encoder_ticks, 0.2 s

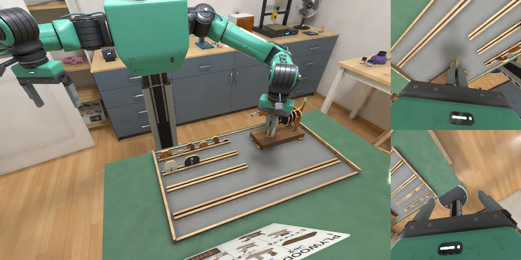R joints 99 74 -82 127 -78 102 -103, 427 -348 391, -1 0 -100, -39 -92 0, 110. L joints 49 53 -48 103 68 -102 -8, 569 344 207, 1 0 -100, -74 -67 -1, 5. Torso joints 760. Base. Camera 1040 -106 687, -74 23 -64, 32 95 -3
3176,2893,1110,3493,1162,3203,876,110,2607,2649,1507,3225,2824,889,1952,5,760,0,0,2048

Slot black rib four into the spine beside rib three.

3176,2893,1110,3493,1162,3204,876,110,2579,2721,1558,3240,2862,885,2061,0,760,0,0,2048
